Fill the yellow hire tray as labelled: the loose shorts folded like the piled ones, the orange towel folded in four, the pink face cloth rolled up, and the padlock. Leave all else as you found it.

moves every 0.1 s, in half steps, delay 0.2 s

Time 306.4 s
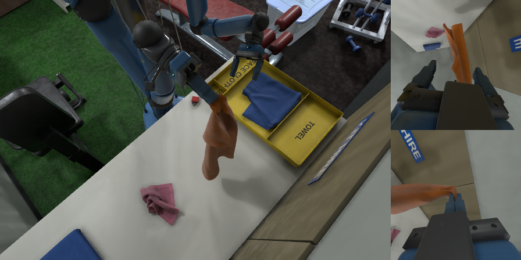C566 R510626327570528434511405471005e462689371 L543703400470543415579461452092e499712487

L502496482499502506500
L505494464499506512497
L506492456499506514500
L508492457499506512500
L508494457499506512495
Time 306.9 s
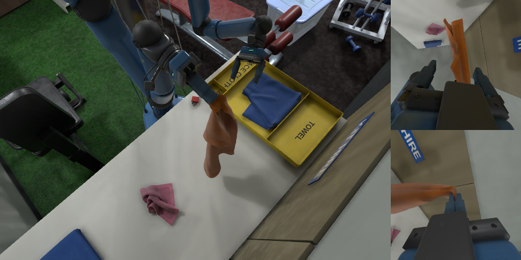C566 R510626327570528434511405471005e462689371 L544702393464541416580467450091e504712483

L506492458499506514495
L505492460499504514500
L505492460497504514500
L506492458497506514500
L506492456499506512496
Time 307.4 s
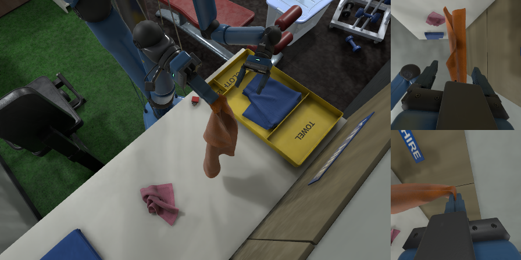C566 R510626327570528434511405471005e463689371 L546701382455534417581476446084e513710475

L508492459499506512500
L508492459499506514497
L506494458499506514500
R500498502 L505492460499504514500
L507492461499504514500
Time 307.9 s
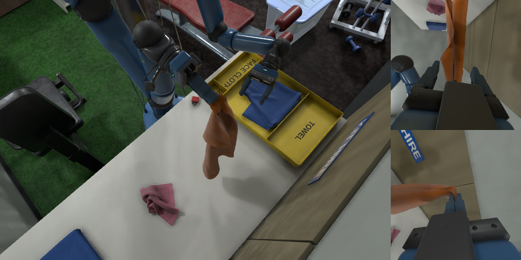C566 R510626327570528434511405471005e462689371 L548699370446527420580486441077e521706466

L508492459499506512495
L508492459499506512500
L508492459499504514500
L508492459499504514500
L507492463499504512500
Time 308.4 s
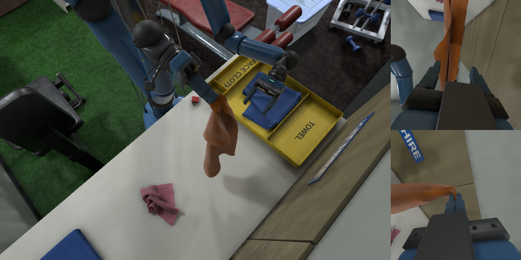C566 R510626327570528434511405471005e463689371 L550697358439518423578496437072e528700457

L503494478
L499498494500502502497
L498498501500500500497
L500498502
L500500502500500500500
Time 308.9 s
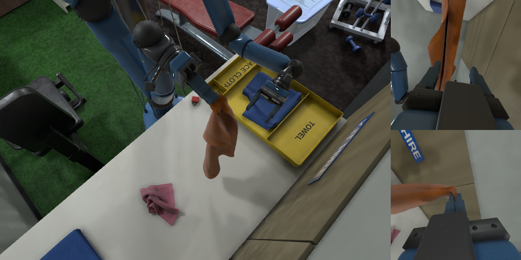C566 R510626327570528434511405471005e463689371 L551696353436514424576500436072e532697453

L500500500500500500497
hold
hold
hold
hold
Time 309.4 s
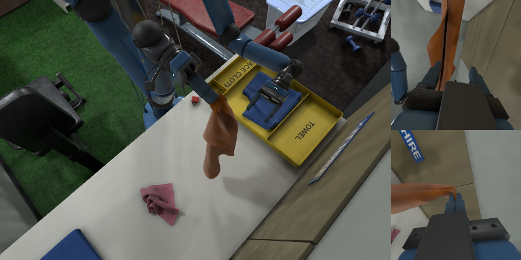C566 R510626327570528434511405471005e463689371 L551696353436514424577500436069e532697453

hold
hold
hold
hold
hold
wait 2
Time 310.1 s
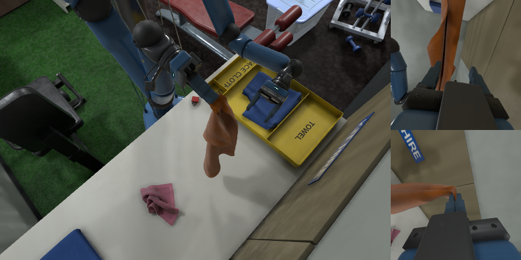C566 R510626327570528434511405471005e463689371 L551696353436514424577500436069e532697453

hold
hold
hold
hold
hold
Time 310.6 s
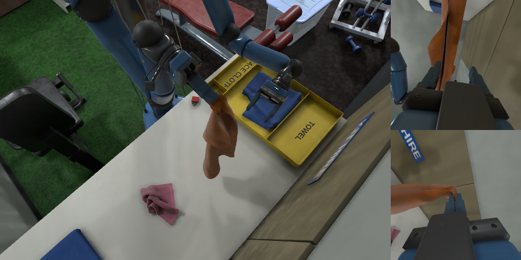C566 R510626327570528434511405471005e463689371 L551696353436514424577500436069e532697453

hold
hold
hold
hold
hold
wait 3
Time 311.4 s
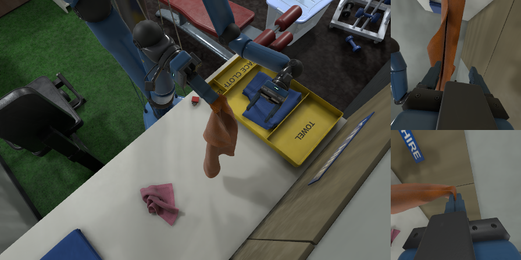C566 R510626327570528434511405471005e463689371 L551696353436514424577500436069e532697453

L497494503498502501500
R500498502500498500500 L497488505498502501497
R497498503500494500500 L497486505
R497500503500492500500 L497486505498500501500
R497500505500492500500 L497486505
R494500507500490500500 L497486505498502501500
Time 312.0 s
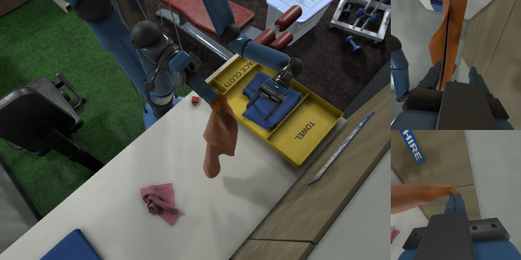C566 R510626328573528437511405472005e461689370 L550693354436512424576500435066e531697453

R494498507500488500500 L495486505
R496498507500486500500 L497486503498500501497
R496498509500484500500 L497486505497500503500
R494500509500484500500 L497486505
R494500509500482500500 L495488505498502501500
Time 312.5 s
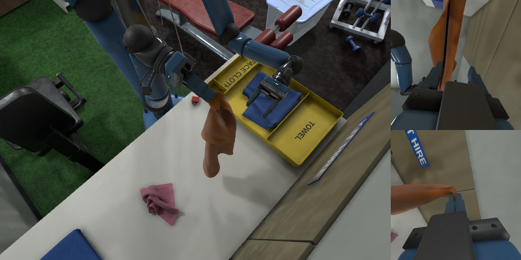C566 R509626329579528446514405473005e457689367 L549689355435510425576500435063e531697454

R493498511500482502500 L495488505498502501497
R493498511500482502500 L497486505
R495500511500482500500 L497486505500502502500
R495500511500480500500 L497486505497502503500
R493500511500480500500 L497486505498500501497
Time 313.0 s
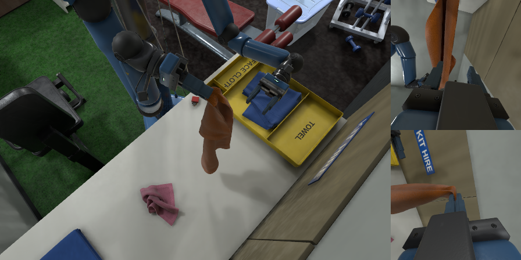C566 R507626332588528461520405476005e452689362 L548686356434507426575500433060e531698454

R494498509500482500500 L497488505498500501500
R494498509500482500500 L495486505498502501500
R494498509498482500500 L495486505498502501500
R496500509498484500500 L497486505498502501497
R496500509500486500500 L497486505
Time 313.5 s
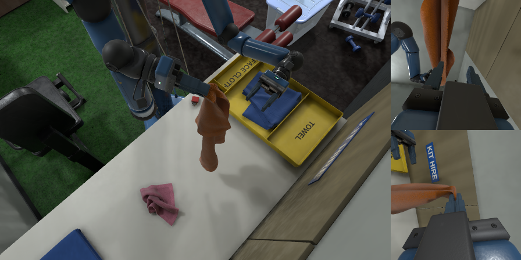C566 R505626335593528477523405480005e446689359 L547682357433505426574500433054e531698455

R496498509500486500500 L497486505498500501500
R494498507500486500500 L497488505497500503500
R496498507500488500500 L497488505499502504497
R497498505500490500500 L497486505498502501500
R497500503500492500500 L497484505
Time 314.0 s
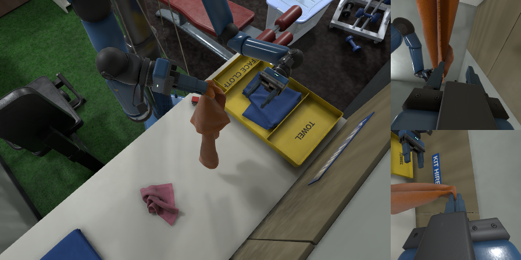C566 R504626337595527488525405483005e443689357 L546679359432502427573500432051e530698455

R499500504 L497486505498500501500
R499498504500498500500 L497488505
L497492503
hold
hold
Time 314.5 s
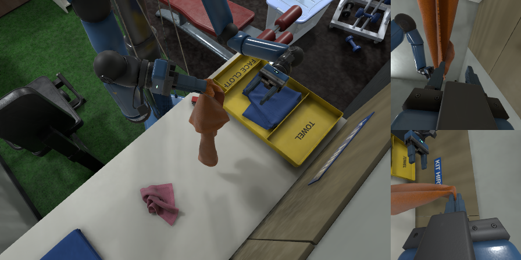C566 R504626337596527491526405483005e442688356 L546676360432500427573500432051e530698456

hold
hold
hold
hold
hold
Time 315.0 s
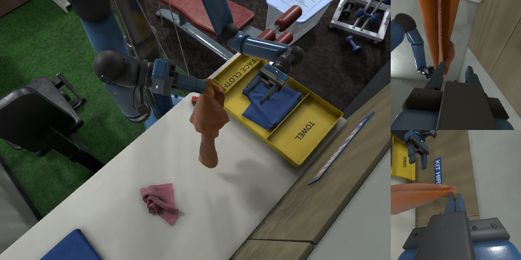C566 R504626337596527491526405483005e442688356 L546676360432500427573500432051e530698456

hold
hold
hold
hold
hold
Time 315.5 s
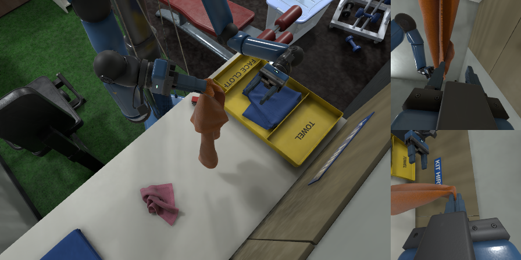C566 R504626337596527491526405483005e442688356 L546676360432500427573500432051e530698456

hold
hold
hold
hold
hold
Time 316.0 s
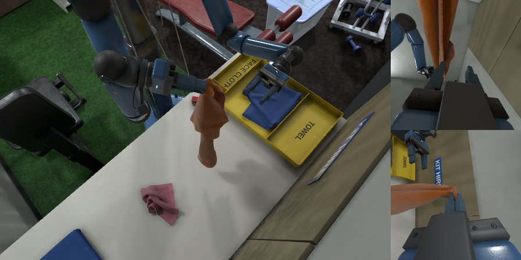C566 R504626337596527491526405483005e442688356 L546676360432500427573500432051e530698456

hold
L479496483500502500496
L461494466500502500493
R498500500 L455492458500502500500
L456492461500502500490
L459494463500502500500
L461496466500502500497
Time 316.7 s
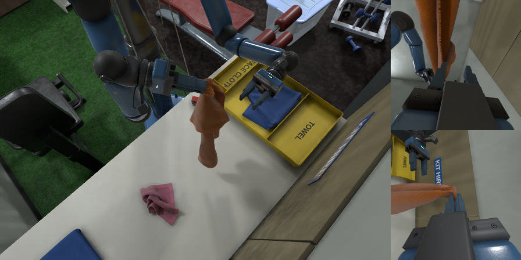C566 R504626337596527491526405483005e442689356 L535674350430500428572500430041e528698451

L464496469500502500500
L468498472500502500500
L470498472
L470498472
L473500475
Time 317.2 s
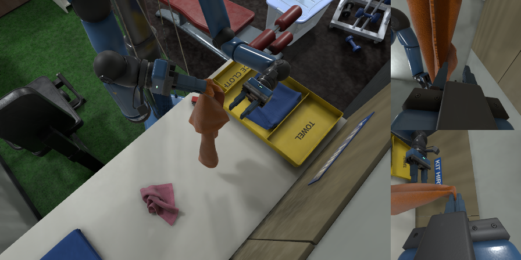C566 R504626337596527491526405483005e442689356 L526674342429500429571500429038e525696447

L475500477
L476500480
L476498480
L479498483
L481500485
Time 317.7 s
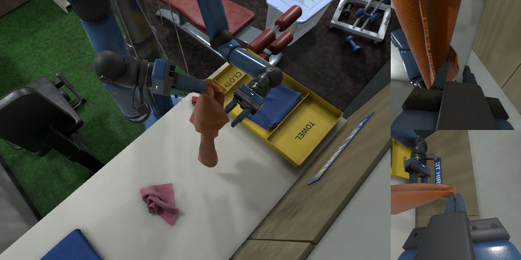C566 R504626337596527491526405483005e442689356 L519674335429500429571500429038e522695443

L490500491
hold
L500500500
hold
hold
hold
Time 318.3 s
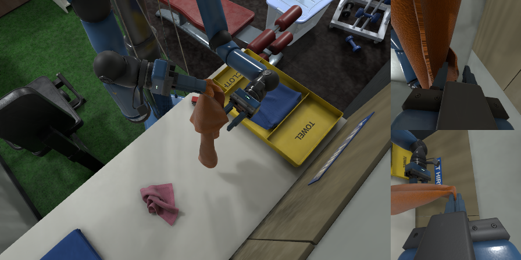C566 R504626337596527491526405483005e442689356 L518674334429501429571500429038e521695442

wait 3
L498498500500500500491
L497498497500500500482
L497498497
L496500499
L498500500500500500492
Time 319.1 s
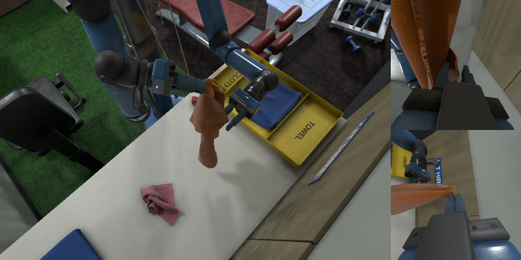C566 R504626337596527491526405483005e442689356 L517674333429501429571500429020e521695442

hold
hold
hold
L500498502500500500496
hold
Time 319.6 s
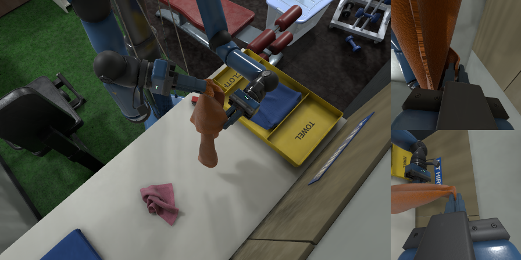C566 R504626337596527491526405483005e442689356 L517674333429501429571500429012e521695442

hold
hold
hold
L500500500
hold
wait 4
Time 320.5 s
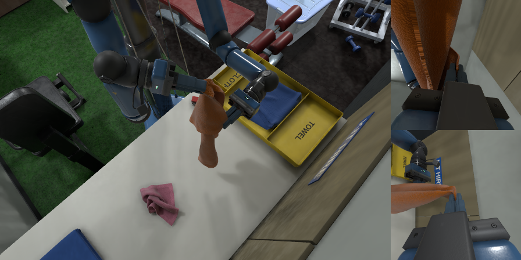C566 R504626337596527491526405483005e442689356 L517674333429501429571500429007e521695442

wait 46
R500500500 L503498503501498496500
R503502497500502502500 L509498504500496492500
R503502495500504502500 L513498507500494490500
R503502497500506502500 L515498508503492488500
R503504497500506502500 L516498510503492486500
R505504495500506502500 L518496511501492486500
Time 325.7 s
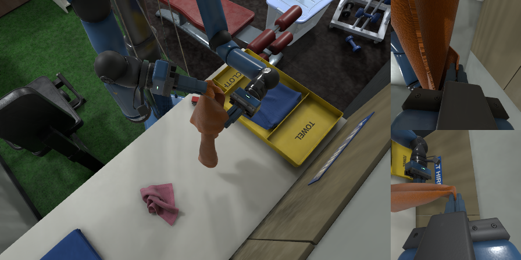C566 R504627336595528489526405483005e443689356 L519674334432505427573496432007e521695443

R504504493500506500500 L518496511502492484500
R504504493500506500500 L520496511504490484500
R504504493501506502500 L520494513504490484500
R506506493501508502500 L521492513502490482500
R506506493500508502500 L523492514503490480500
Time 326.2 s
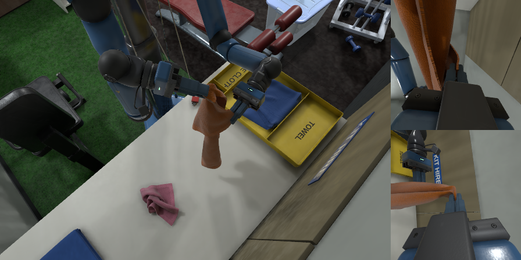C566 R506628334594530483526406480005e444689358 L525673337441518421578486439007e522696445

R504504491500508502500 L525490516503490480500
R504504491501508502500 L526488519503488480500
R506506491501508502500 L526486519503488480500
R506506491501508502500 L524484518505488481500
R504506491501510502500 L524480518505488481500
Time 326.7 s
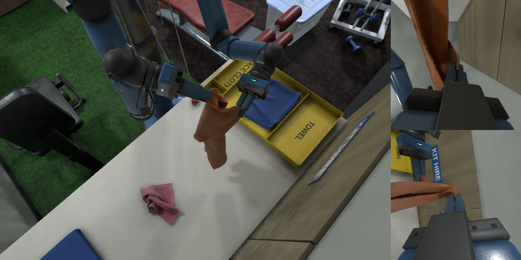C566 R508630332592531476526406478005e446690360 L532670342454530416580473447007e523697446

R504506491500510502500 L526478521503488480500
R506506491500508502500 L526478521503488478500
R506506491501508502500 L526476521503488478500
R506506491501510502500 L524474520503488478500
R507506489501510502500 L522474518505486479500
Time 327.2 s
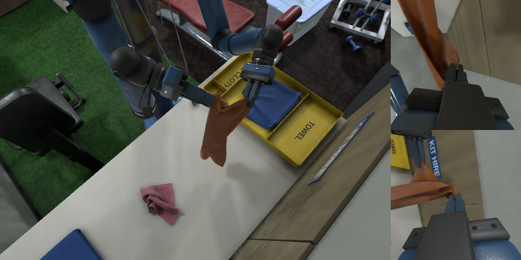C566 R509632329589533469526407475005e448690362 L539664347471540413579459455007e524696446

R505506489501510502500 L521472517505486479500
R504506491500510502500 L519470517503488478500
R504504491500510502500 L517470514503488478500
R505504489501510502500 L515470514503488478500
R505506489501508502500 L515470514503488478500
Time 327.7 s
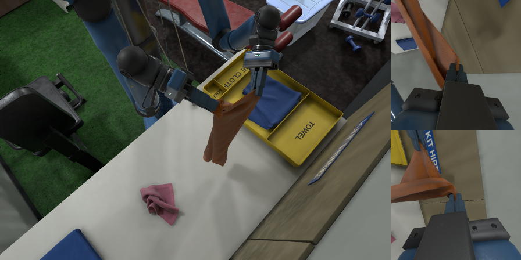C566 R511634326586535462526407472005e451691364 L544657351489547412575446462007e525693442

R504506491500508502500 L514472512505488481500
R504504491500510500500 L514472510505488481500
R503504488502510500500 L512474509503488480500
R503506488501510502500 L510474509503488480500
R502506490500510502500 L509476506503488480500
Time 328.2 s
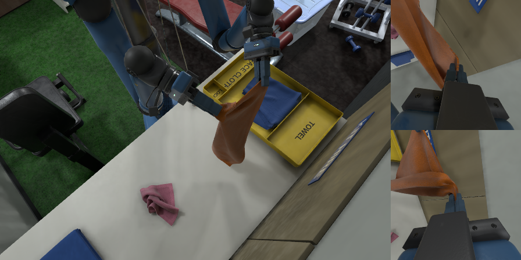C566 R513635324582536456524408469005e453691366 L548649354509550414567433467007e524690437

R502506490500510502500 L509476506503488480500
R502504490500508502500 L507478506504490483500
R500504490500508502500 L507480506504490484500
R500504490501508502500 L507482504502490484500
R500504490501510502500 L507484504502490484500
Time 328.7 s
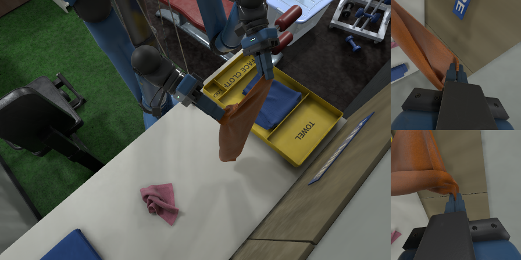C566 R515637321579538451524409467005e455692368 L550643355526550417557423472007e521687432

R500504490500508502500 L505486503503492486500
R502504492500508502500 L505486503503492488500
R500504492 L505488503503492488500
R499502494500506502500 L503490503502494490500
R498502493 L503494503499496494500
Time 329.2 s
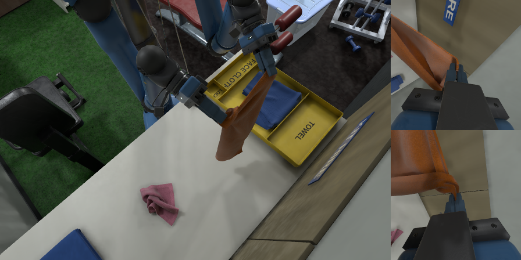C566 R516638320575539447523409465005e456691369 L551639355539547421548416474007e518686429

R497500495500504500500
L501498502
hold
hold
hold
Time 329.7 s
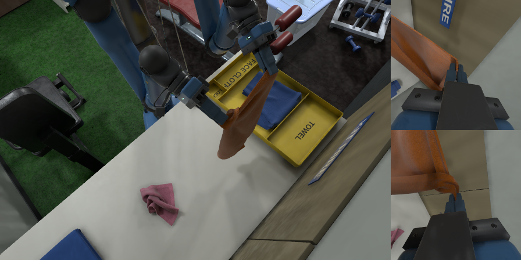C566 R516639319574539446523409465005e457691369 L552638355542546422546415475007e517686428

hold
hold
hold
hold
hold
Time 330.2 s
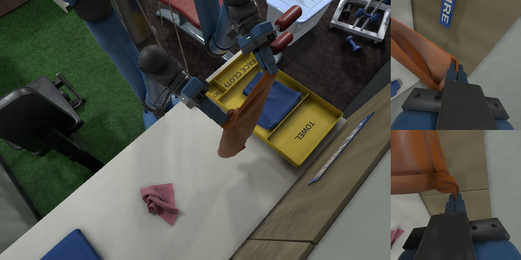C566 R516639319574539446523409465005e457691369 L552638355542546422546415475007e517686428

hold
hold
hold
hold
hold
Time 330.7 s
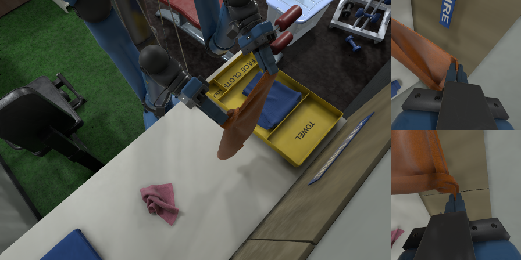C566 R516639319574539446523409465005e457691369 L552638355542546422546415475007e517686428

hold
hold
hold
hold
hold
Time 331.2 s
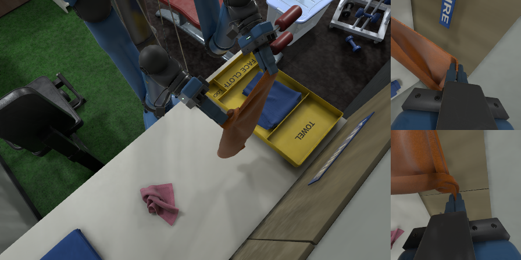C566 R516639319574539446523409465005e457691369 L552638355542546422546415475007e517686428

hold
hold
hold
hold
hold
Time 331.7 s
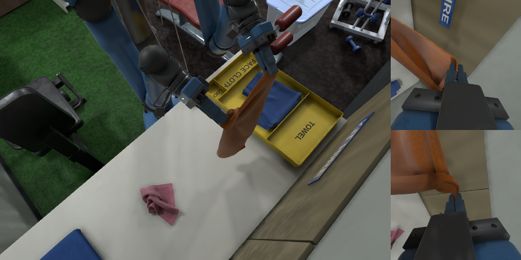C566 R516639319574539446523409465005e457691369 L552638355542546422546415475007e517686428

hold
hold
hold
hold
hold
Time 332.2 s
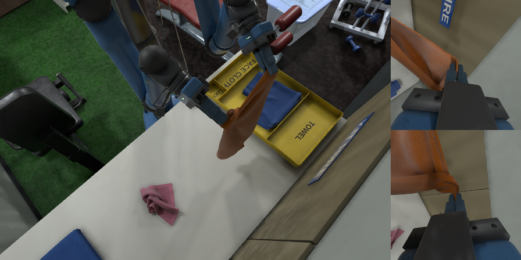C566 R516639319574539446523409465005e457691369 L552638355542546422546415475007e517686428

hold
hold
hold
hold
hold
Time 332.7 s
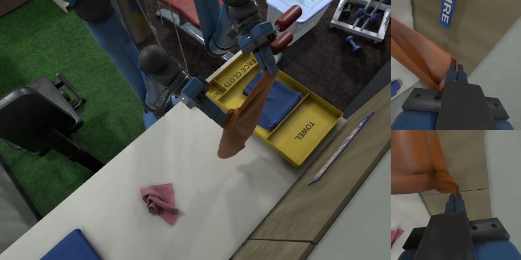C566 R516639319574539446523409465005e457691369 L552638355542546422546415475007e517686428

hold
hold
B495500500
B485500500
B473500500
B463500500
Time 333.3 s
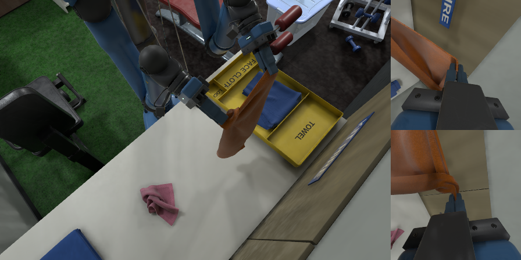C566 R516639319574540446523409464005e455691371 L551639355542546422547415475007e515686430

B455500500
B448500500
B442500500
B437500500
B435500500
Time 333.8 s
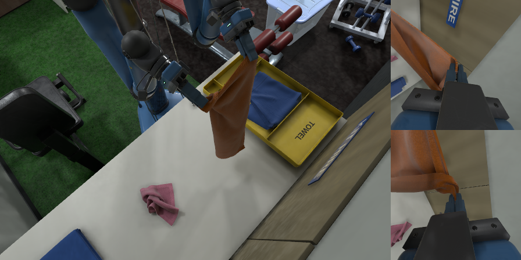C566 R498638337574539446523409465005e437691389 L534638373542546422546415475007e497686448

B435500500
B436500500
B437500500
B441500500
B447500500
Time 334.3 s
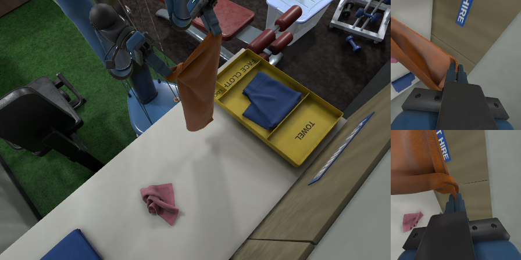C566 R471638365574539446523409465005e411691414 L506638401542546422546415475007e472686474

B455500500
B464500500
L510504494502500500500 B473500500
B484500500
B494500500
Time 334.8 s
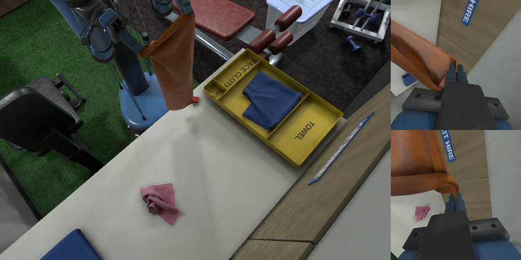C566 R454638381575539446522409465005e395692431 L490638417542546422546415475007e455685490

hold
hold
hold
hold
L496496509
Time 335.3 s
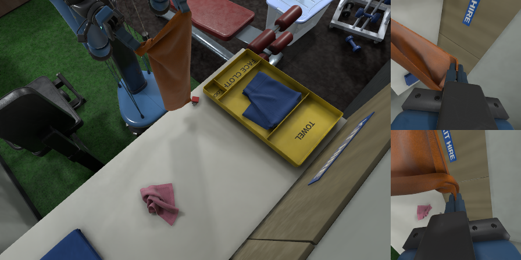C566 R454639381574540446523409464005e394692432 L490639417542547422546415474007e454685491

hold
hold
hold
hold
R502500499500500500500 L502500499
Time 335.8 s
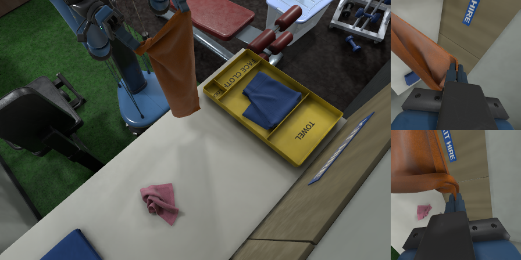C566 R453638383574539446523409465005e394691432 L488638419542546422546415474007e454685491

hold
R496498501
hold
hold
hold
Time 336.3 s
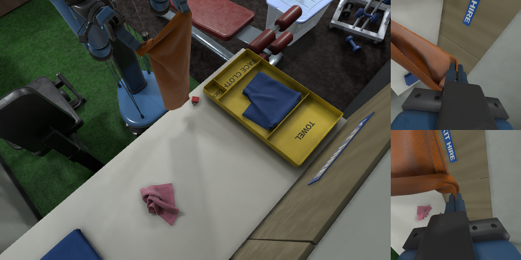C566 R454638382575539447523409465005e394691432 L489638418542546422546415474007e454685491

hold
hold
hold
L500500502
hold
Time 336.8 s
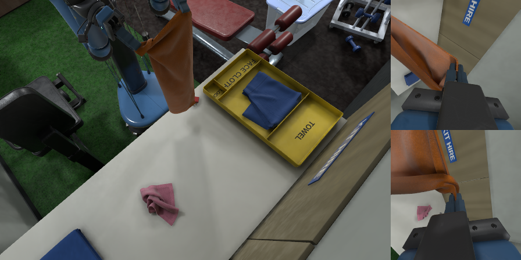C566 R454639382575539447523409465005e394692432 L489638418542546422546415474007e454685491

hold
hold
hold
hold
hold
